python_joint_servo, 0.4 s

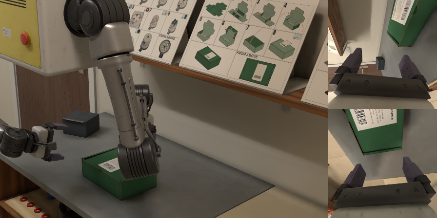R joints -2 22 -45 125 14 -107 -37, 254 -105 173, 0 0 -100, 100 -2 0, 94. L joints -28 33 -73 109 -97 -76 15, 97 110 163, 97 -2 -26, -26 1 -97, 93. Torso joints 557. Base. Camera -735 -1294 855, 64 69 -34, 74 -68 1
right.servo_j([-0.031, 0.377, -0.789, 2.177, 0.250, -1.874, -0.643])
right.gripper.move(0.094)
left.servo_j([-0.482, 0.570, -1.278, 1.908, -1.699, -1.330, 0.265])
left.gripper.move(0.093)
torso.move(0.557)
base.move(0.000, 0.000, 0.000)

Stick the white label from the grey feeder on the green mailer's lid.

finish()
